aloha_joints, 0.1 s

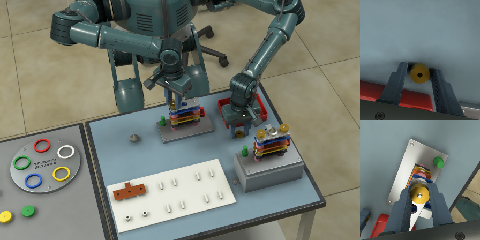R joints 121 20 -111 97 -63 78 -58, 436 -50 128, 1 0 -100, -80 -60 0, 24. L joints 104 27 -115 84 106 -73 52, 520 139 18, -1 0 -100, 1 -100 0, 36. Torso joints 269. Base. Camera 1688 -331 1454, -66 16 -74, 27 96 -3
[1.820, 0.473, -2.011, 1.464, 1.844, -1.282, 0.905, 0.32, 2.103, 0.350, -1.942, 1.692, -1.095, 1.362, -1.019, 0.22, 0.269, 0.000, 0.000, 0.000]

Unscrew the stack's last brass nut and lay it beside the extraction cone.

[1.819, 0.473, -2.012, 1.463, 1.844, -1.282, 0.905, 0.32, 2.051, 0.363, -1.877, 1.685, -1.146, 1.414, -1.506, 0.13, 0.270, 0.000, 0.000, 0.000]
